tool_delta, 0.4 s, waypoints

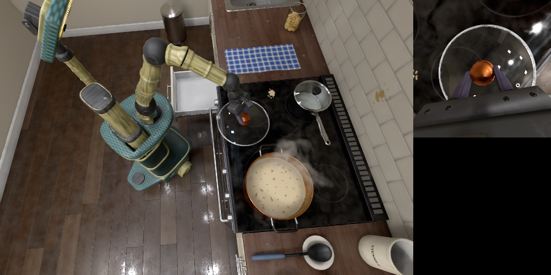R 158 892 454, 37 89 -28, -59 0 -81, 49. Camera 1864, -3 93 36, 100 3 0

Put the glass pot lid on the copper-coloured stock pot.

R545501412500500500490
